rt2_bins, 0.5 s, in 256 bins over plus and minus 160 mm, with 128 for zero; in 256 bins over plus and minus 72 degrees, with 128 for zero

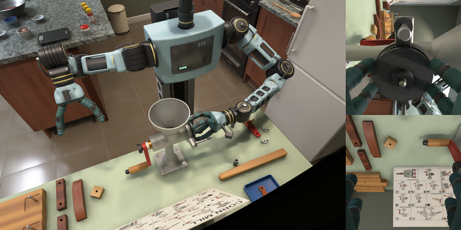R 300 -490 292, 50 0 -87, 0 100 0, 112, tips 19 -66 131, 19 66 131, -19 66 131, -19 -66 131. L 389 -127 169, -1 -100 0, -1 0 100, 65, tips 19 39 130, 19 -42 131, -19 -43 131, -19 40 131. Base. Camera 835 -348 832, -62 21 -76, 37 93 -5

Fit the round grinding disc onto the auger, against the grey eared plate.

0 128 128 128 128 128 128 0 128 128 128 128 128 128 128 128 128 128 128 128 128 127 127 128 128 128 133 128 140 131 128 113 132 128 113 132 128 142 132 128 128 128
